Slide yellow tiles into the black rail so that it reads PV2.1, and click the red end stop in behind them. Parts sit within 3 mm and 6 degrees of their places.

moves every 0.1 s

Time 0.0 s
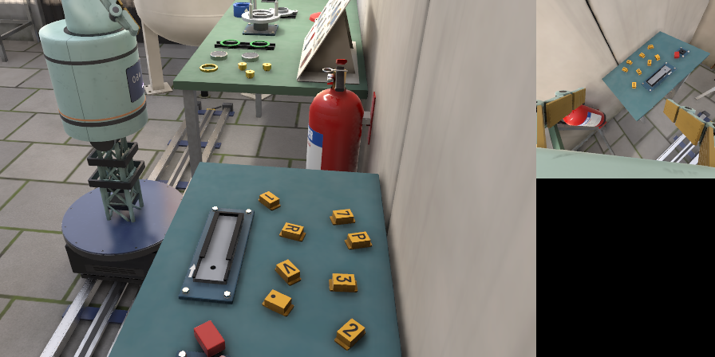C534 R462555472555578470424532443176e384411581

hold
B500497500
B500490500
B500479500
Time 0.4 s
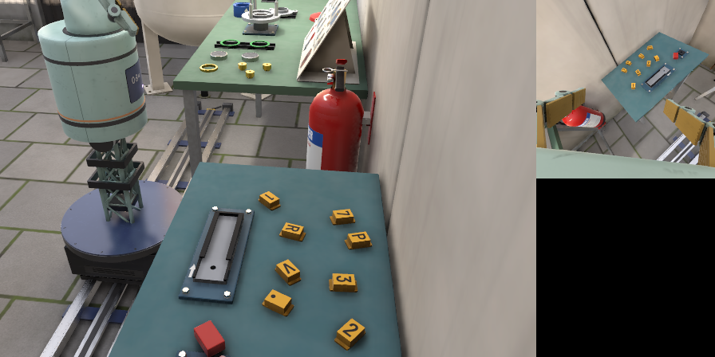C534 R462555470555578470424532443176e384411579

B500469500
B500460500
B499452500
B499446500
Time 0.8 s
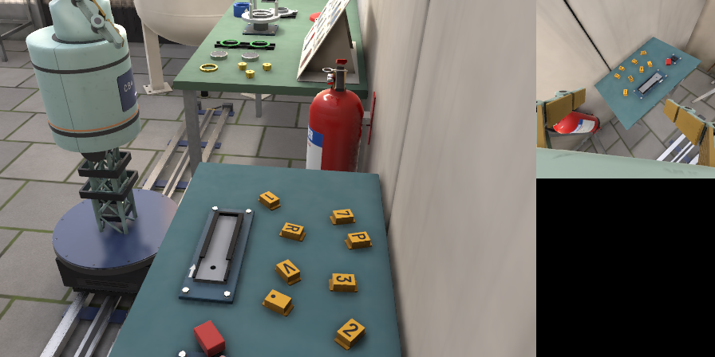C534 R459555451555578470424532443176e382411563

B500441500
B500438500
B500437500
B500438500
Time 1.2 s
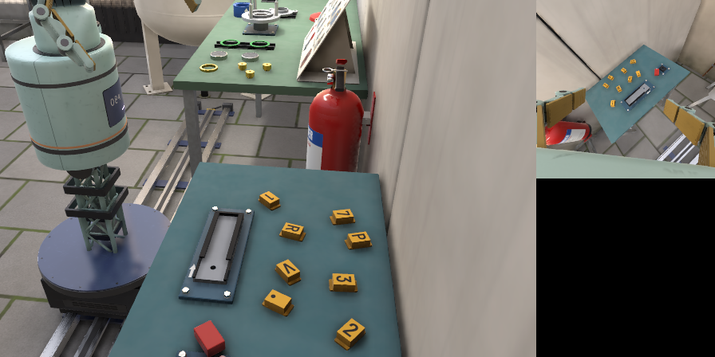C534 R456555424555578470424532443176e379411536

B499441500
B499445500
B500451500
B500457500
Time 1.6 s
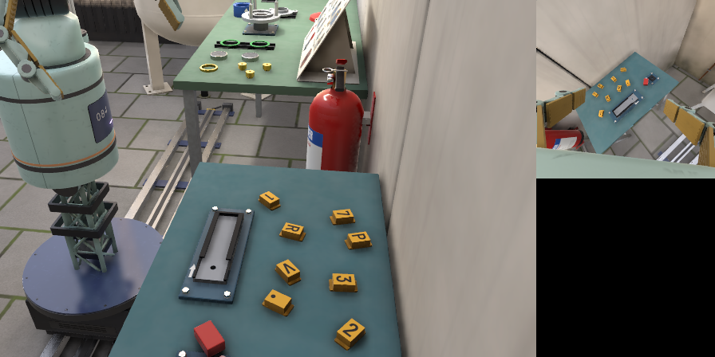C534 R453555401555578471425532443176e375412512

B500466500
B500476500
B500486500
hold
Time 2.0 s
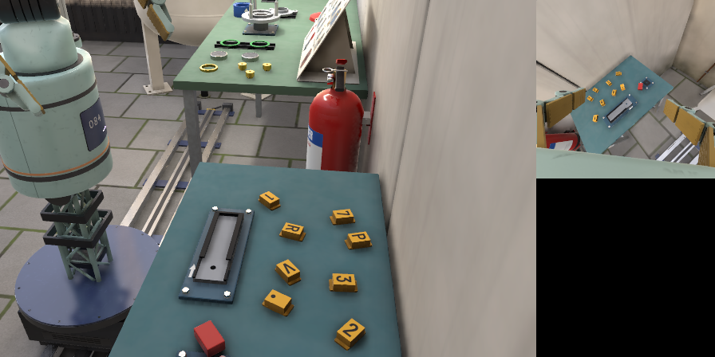C534 R452555391555578471425532443176e374412500

hold
hold
hold
hold
hold
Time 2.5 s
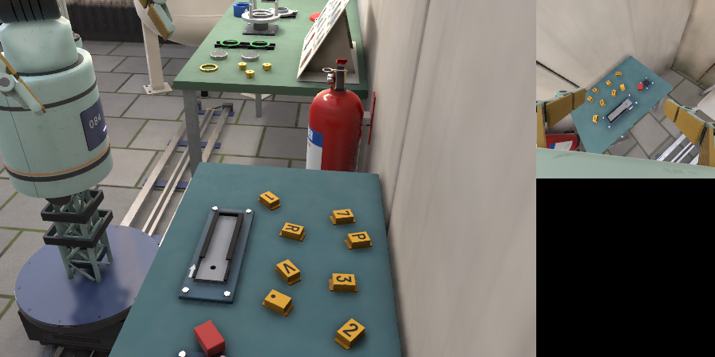C534 R452555392555578470424532443176e374412500

R506505501500497501460
R514511503500494502460
R527520504499489503460
R536526507499485504460
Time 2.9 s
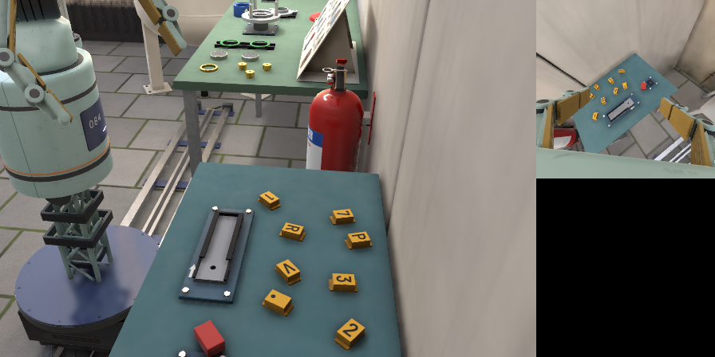C534 R458560393556579475429529436153e378414496

R542531507498483505460
R543532509498482505460
R543531509498481504460
R544532508497481504460
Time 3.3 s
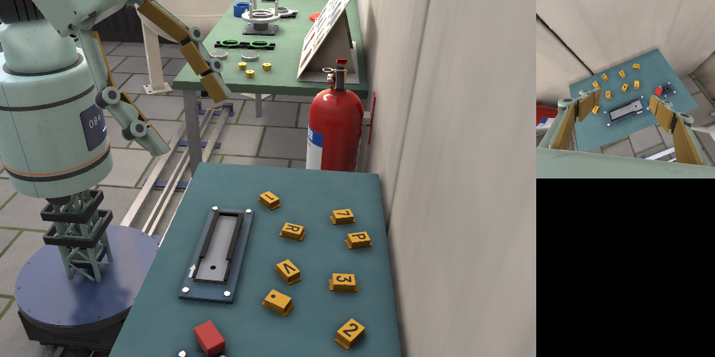C534 R477573397554583488447522418112e391422483

R543532508497482504460
R543531509496482503460
R543532508496481503460
R543532508496482502473
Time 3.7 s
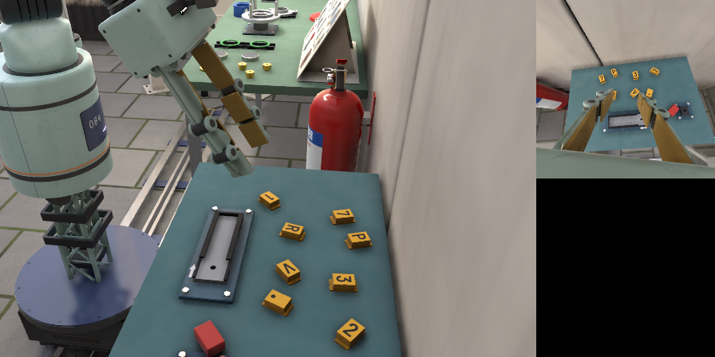C534 R496588401549587498471514405054e407432473

R544532508495482502500
R544531509495482501500
R544531508495482501500
R542532507494482501500
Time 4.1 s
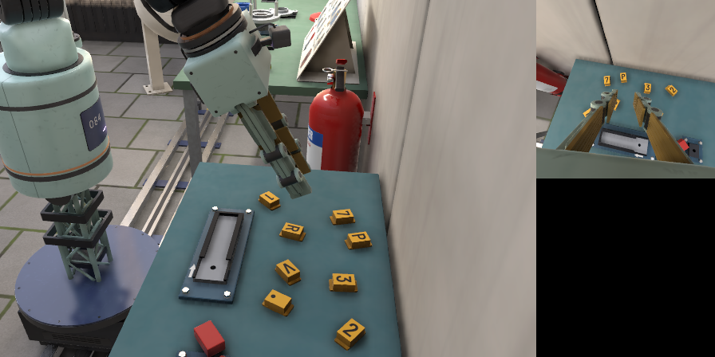C534 R515602405545589506499507400041e424445466

R540532508494484500500
R536531507495487499500
R529530505497491499500
R523528504498495499500
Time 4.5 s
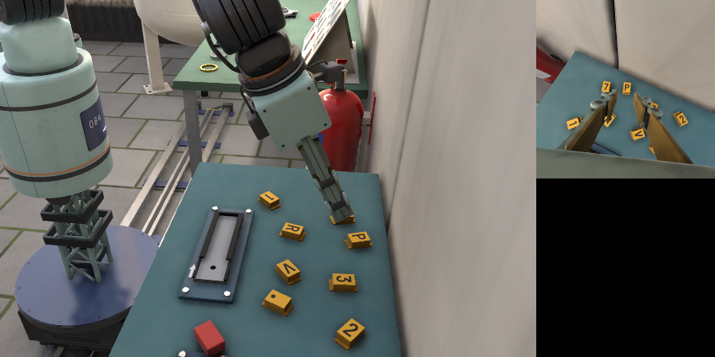C534 R530616408541591510520502402041e438457462

R514520502
R507512501499500498500
R502505500
hold
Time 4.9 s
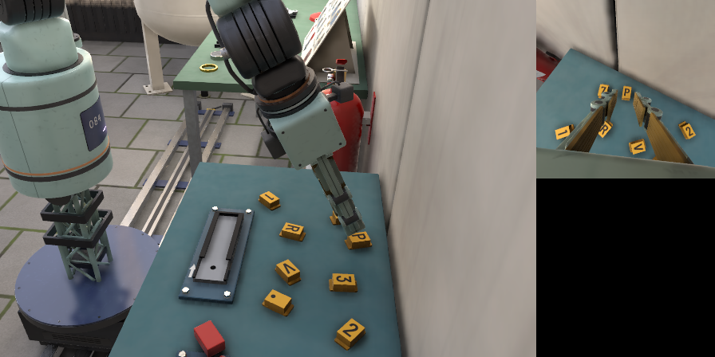C534 R534623409542590510522500402041e442462460

R500499500
hold
hold
hold
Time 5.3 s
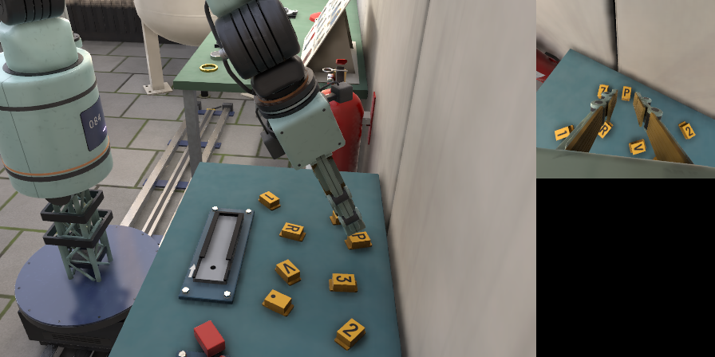C534 R534622409542590509521500402041e442462461

R504506500
R509513500500501500500
R512519500
R512520501500501500500
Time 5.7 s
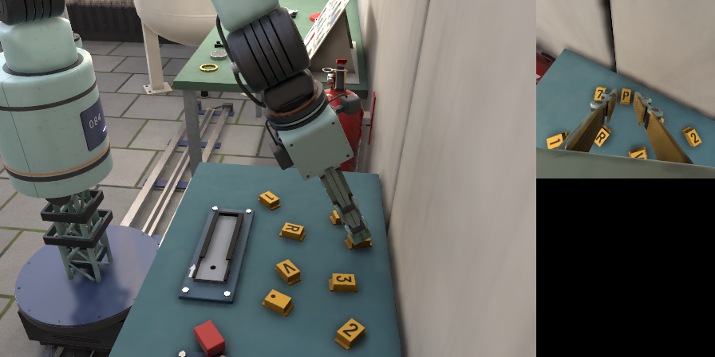C534 R538628409542590509521501402041e445466459

R509517501
R506512501
hold
R501501500
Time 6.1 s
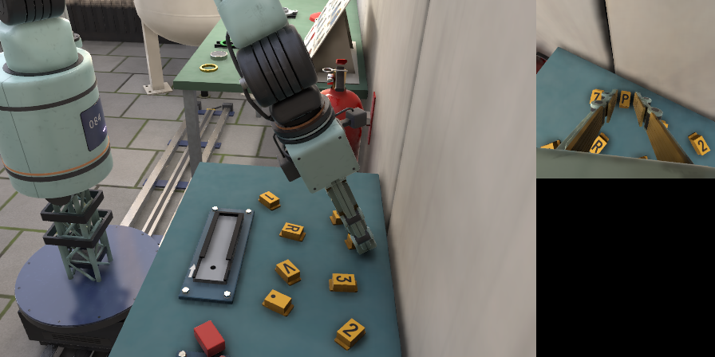C534 R540633409542590509520500402041e448470458

hold
R500500500500500500470
hold
hold
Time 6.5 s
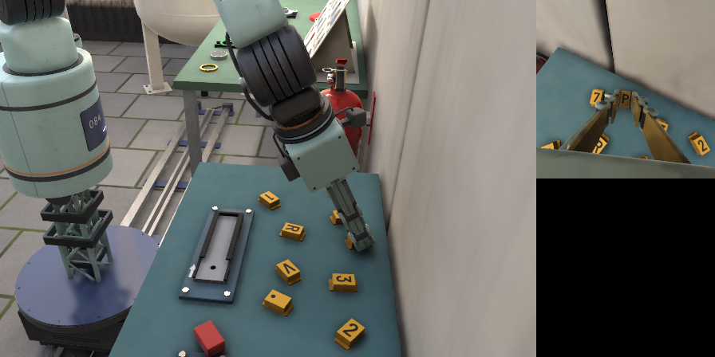C534 R540633409542590509520500402023e448470458

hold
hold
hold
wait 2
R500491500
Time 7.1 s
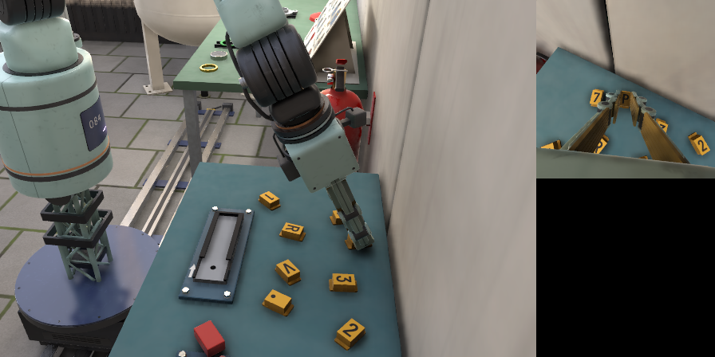C534 R540633409542590509520500402023e448470458

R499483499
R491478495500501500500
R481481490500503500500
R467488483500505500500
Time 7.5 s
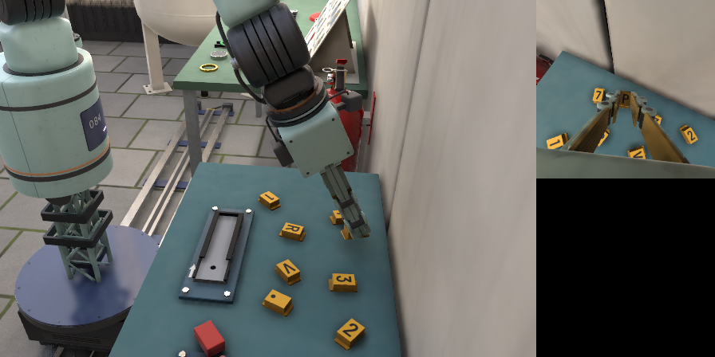C534 R537625407543590507518500402024e443464460

R457496478500506500500
R453501476501506500500
R452501476501506501500
R452501475500507502500
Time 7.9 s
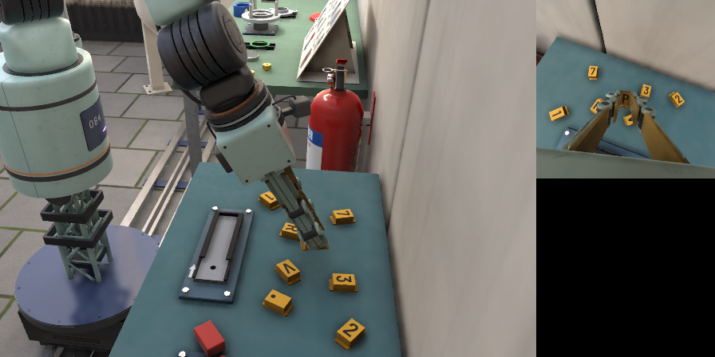C534 R517623397545589504508500400023e431459455

R453502475500507502500
R452501476500507502500
R452501476500506501500
R455501478500506501500
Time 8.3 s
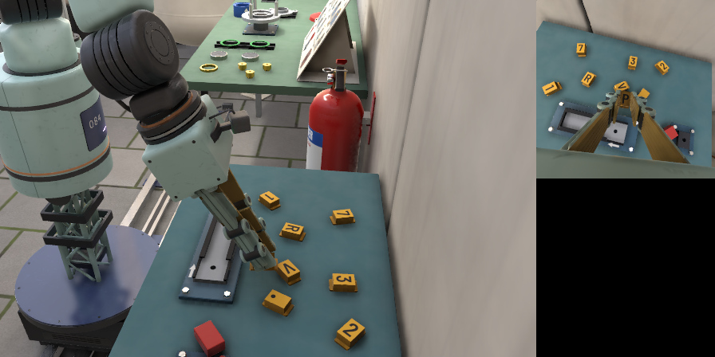C534 R496624386544590499498500400023e419456449

R458501478500506501500
R463502482500505502500
R469503485500504502500
R481507492500503502500
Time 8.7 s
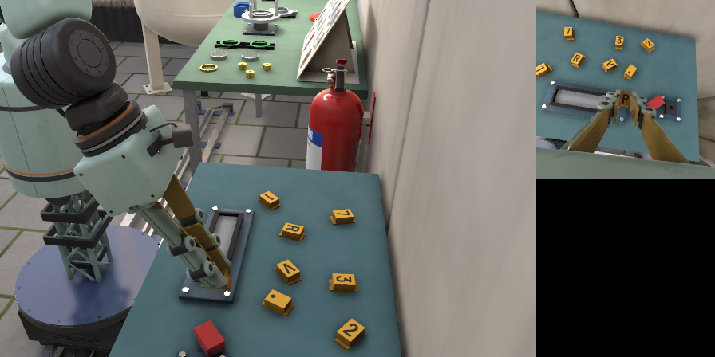C534 R480624377544590496491501400023e410455445

R490512498499502501500
R497510503499501501500
R499505505
R501501505
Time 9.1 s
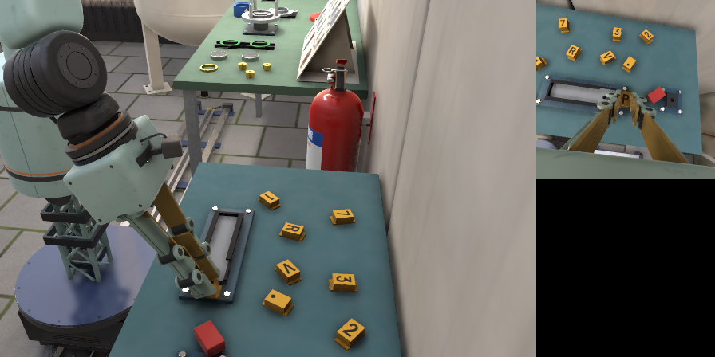C534 R477628378543590495489500401023e409456443

hold
hold
hold
R500500503
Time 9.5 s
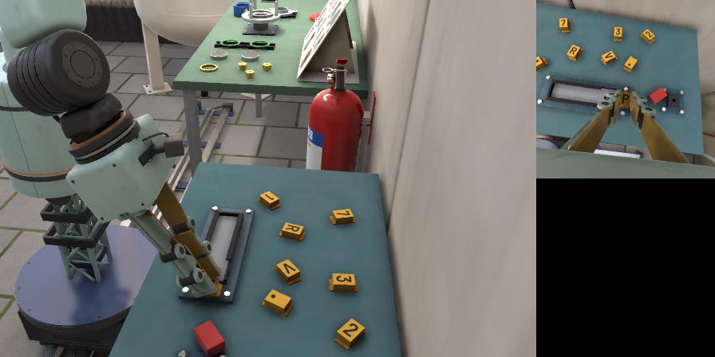C534 R477628378543590495489500401023e410456444

R499500507
R500500511500501500500
R501500515
R503501518
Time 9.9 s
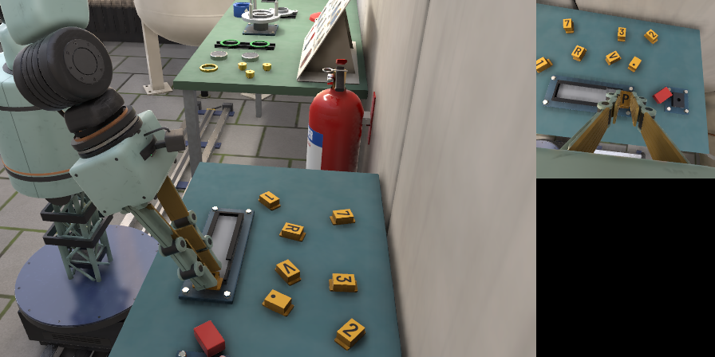C534 R477628382543590495488500401023e410454446

R503502520
R502502521
R502501523
R504501526
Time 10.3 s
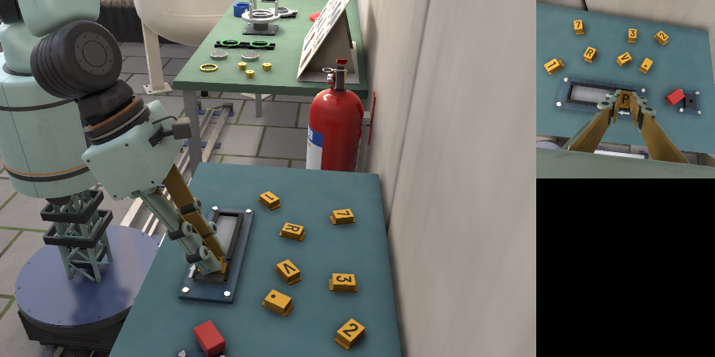C534 R478629391543590494488499401023e412451450

R504501529
R504501531
R504500533
R504500529
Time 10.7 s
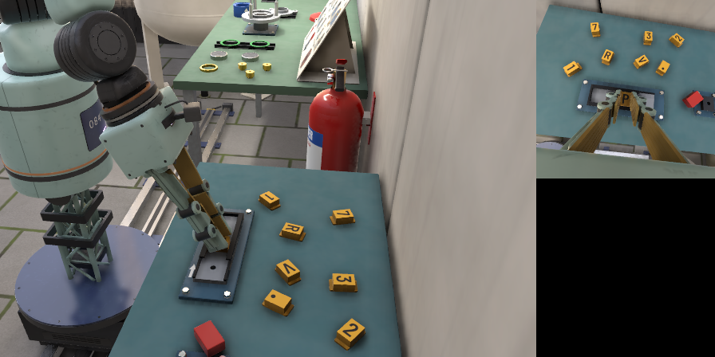C534 R480629405543590494487499401023e415448456

R503501524
R503501521
R502501518
R501501514
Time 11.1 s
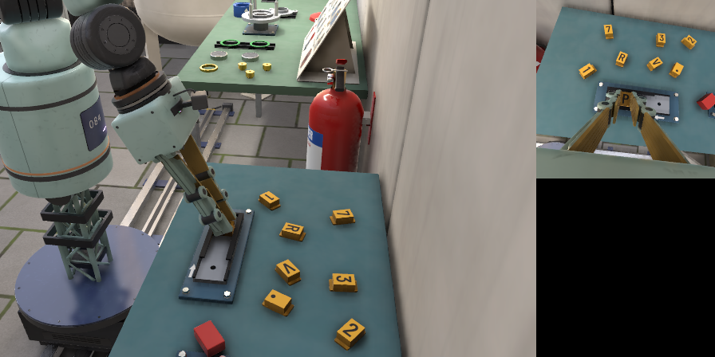C534 R481629414543590494488499401023e417445460

R501501509501500500510
R500501505501500500508
hold
R500500500
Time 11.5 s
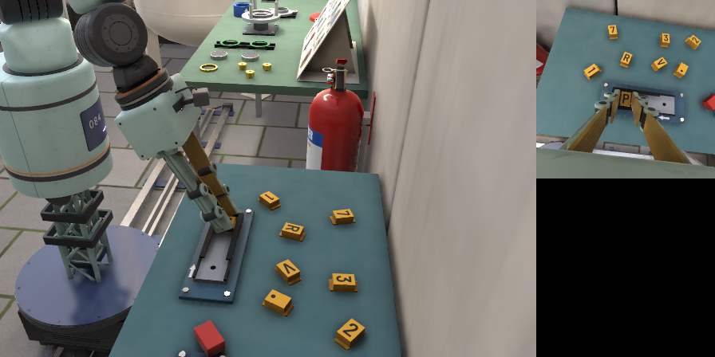C534 R481629417543590495488500401032e417445461

hold
R500500500
hold
hold
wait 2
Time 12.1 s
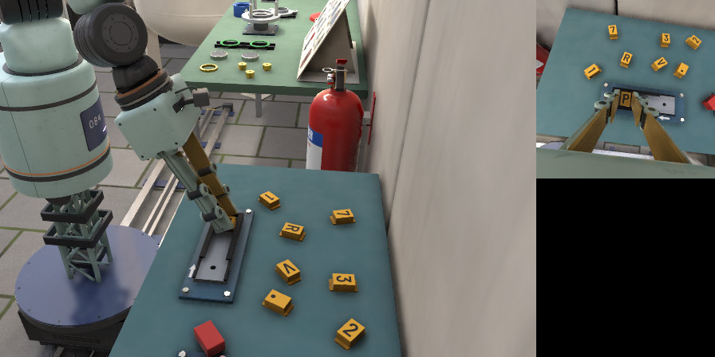C534 R481629417543590495488500401031e417445461

R500492500
R501484499500500500511
R503483497499503500500
R508488493499508500500
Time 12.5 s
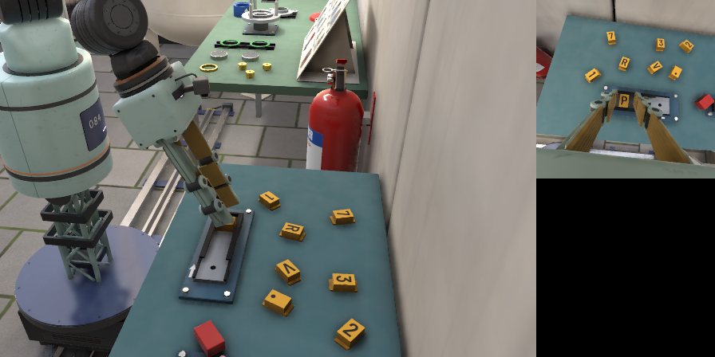C534 R482623416543590493484500401042e416442464

R515491489498514500500
R520492483497519500500
R524494480497523501500
R526496477498526500500
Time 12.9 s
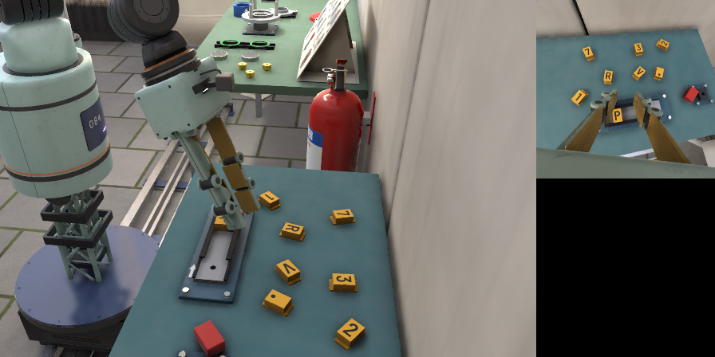C534 R491621408538590479456497410042e421441470

R525497478498525500500
R520498481499519500500
R517497484499515500500
R515496483499513499500
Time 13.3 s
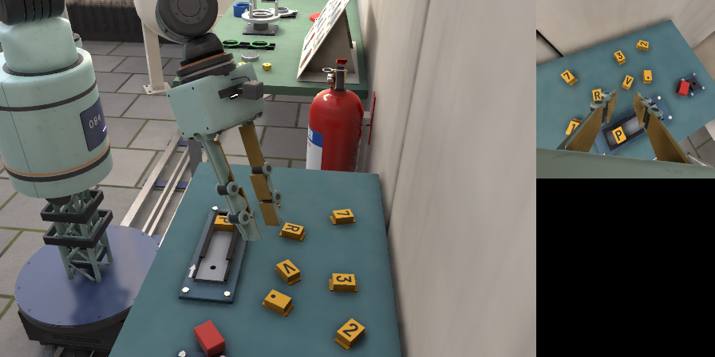C534 R499621402531590469433497426042e430444473

R516497484500512499500
R516499482499513499500
R519502478499515498500
R518505479499514498500
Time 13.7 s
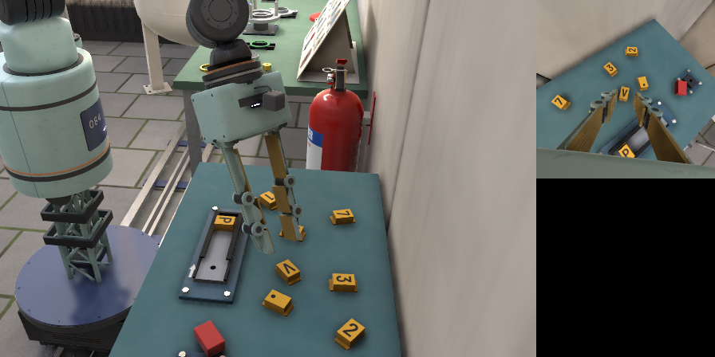C534 R506623394525589463419499442042e436448472

R510508490501508499500
R503509500502502501500
R500505501
hold
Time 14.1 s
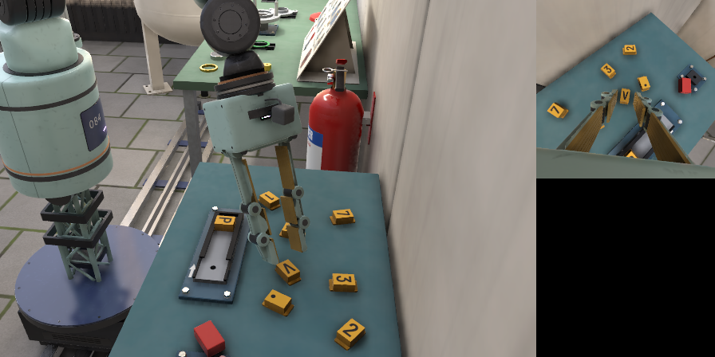C534 R507626394523591464416499445042e440452470

hold
hold
R502507497
R503514495
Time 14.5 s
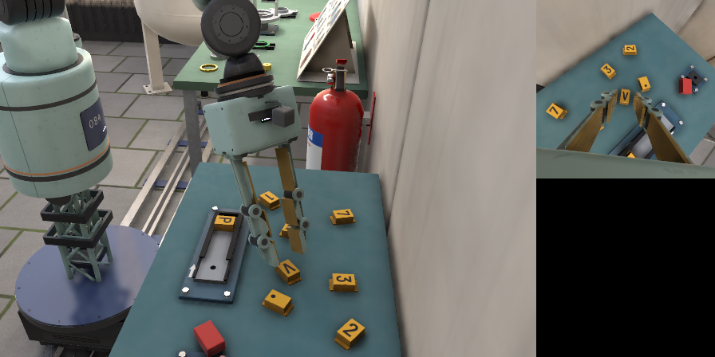C534 R508628393523590464417500445042e440453470

R504516494
R503511495
R502505497
R501502498
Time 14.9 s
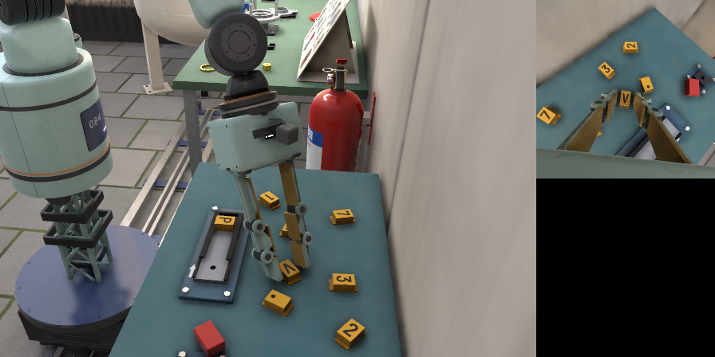C534 R509633391523590464417499445042e443457467

hold
R500499499500500500470
hold
hold
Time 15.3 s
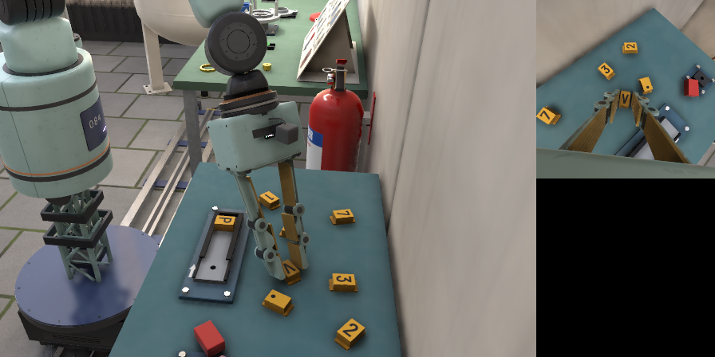C534 R509632391523590464417499445025e443457467

hold
hold
hold
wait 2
R504490495498501498500
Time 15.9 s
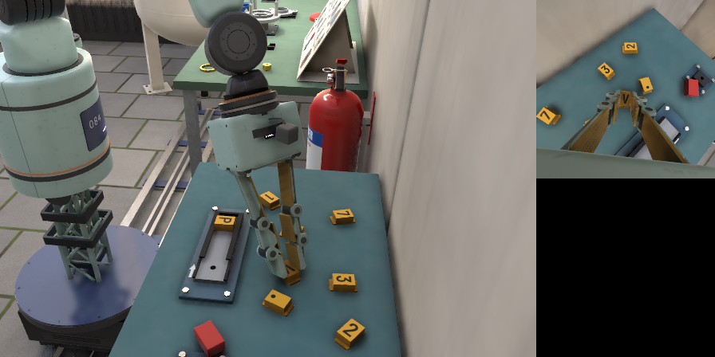C534 R509632391523590464417499445023e443457467

R507481489496501497500
R503476489496498498500
R498475491496495499500
R487480497498491500500
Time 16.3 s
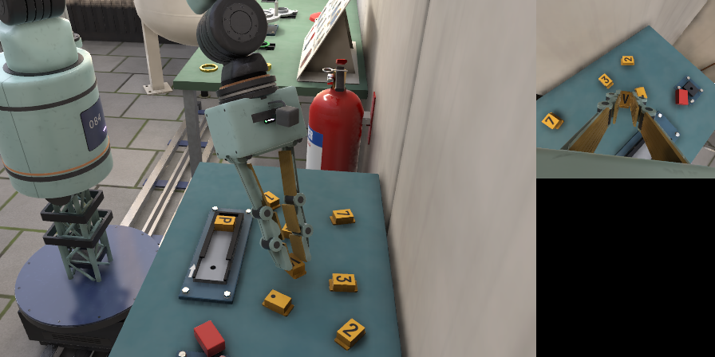C534 R510623387527588460418499443023e439453469

R476491501499487501500
R469502502501484502500
R469503498500482500500
R472500492499481498500
